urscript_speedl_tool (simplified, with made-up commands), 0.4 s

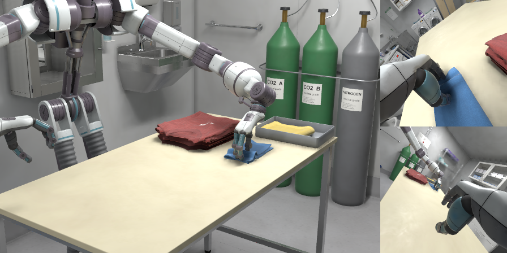R -488 580 1642, 44 87 23, 77 -50 41, 60, tips 21 18 153, 30 98 155, 6 98 155. L 216 739 2062, -1 100 -1, 53 2 85, 55, tips 22 -24 153, 30 -94 154, 6 -103 154. Base. Camera 764, 0 29 96, 100 0 0

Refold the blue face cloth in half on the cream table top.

right: speedl(in_tool([0.000, 0.000, 0.000, 0.00, 0.00, 0.00]), a=5)
right: rq_move(126)
right: set_thumb([0.000, 0.000, 0.000])
right: set_index([0.000, 0.000, 0.000])
right: set_middle([0.000, 0.000, 0.000])
left: speedl(in_tool([0.000, 0.000, 0.000, 0.00, 0.00, 0.00]), a=5)
left: rq_move(157)
left: set_thumb([-0.001, 0.006, 0.003])
left: set_index([0.000, 0.005, 0.000])
left: set_middle([0.000, 0.016, 0.000])
set_base([0.000, 0.000, 0.000])
